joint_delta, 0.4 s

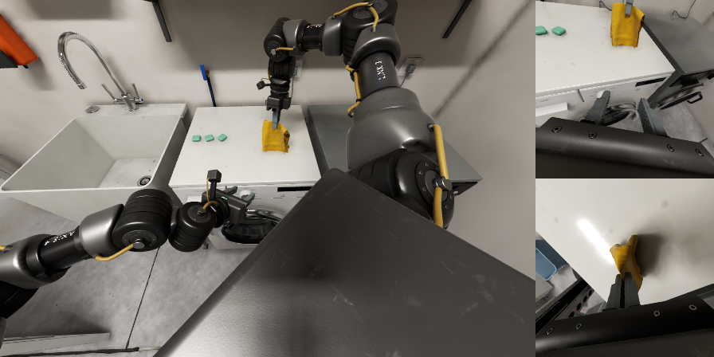R joints 118 58 -132 78 -77 30 88, 495 -528 117, -7 20 -98, 32 -92 -21, 3. L joints 76 -4 -93 116 -43 -47 -70, 357 -222 103, 25 -78 -58, -95 -31 0, 50. Torso joints 717. Camera 102 -56 555, 42 -45 -79, -74 -68 0

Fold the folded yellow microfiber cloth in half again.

R476485482424506521440499 L500500500501500500500500
